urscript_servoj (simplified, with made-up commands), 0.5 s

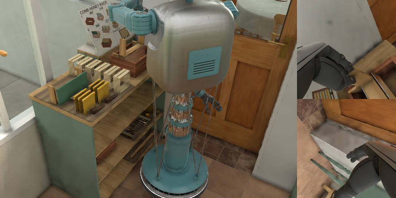R joints 31 13 -121 45 -110 76 -68, 60 -292 609, -85 -6 -52, 23 -93 -27, 96, tips 15 -12 123, 21 106 124, 4 106 125. L joints 86 11 -86 61 82 -63 -2, 575 23 1018, -13 17 -98, -61 76 21, 3, tips 15 -36 124, 24 -53 125, 6 -54 125. Torso joints 387. Base. Camera -1209 752 1822, 74 -33 -58, -39 -92 3
right: servoj([0.5356, 0.2281, -2.1194, 0.7824, -1.9232, 1.3256, -1.1903])
right: rq_move(0)
right: set_thumb([0.015, -0.012, 0.123])
right: set_index([0.021, 0.106, 0.124])
right: set_middle([0.004, 0.106, 0.125])
left: servoj([1.4966, 0.1956, -1.5026, 1.0586, 1.4335, -1.1046, -0.0406])
left: rq_move(248)
left: set_thumb([0.015, -0.036, 0.124])
left: set_index([0.024, -0.053, 0.125])
left: set_middle([0.006, -0.054, 0.125])
set_torso([0.387])
set_base([0.000, 0.000, 0.0000])

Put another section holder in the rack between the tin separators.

left: servoj([1.4774, 0.1852, -1.4977, 1.0344, 1.4398, -1.0918, -0.0763])
left: rq_move(255)
left: set_thumb([0.019, -0.060, 0.114])
left: set_index([0.022, -0.043, 0.121])
left: set_middle([0.005, -0.046, 0.121])
set_base([0.000, 0.000, -0.0004])
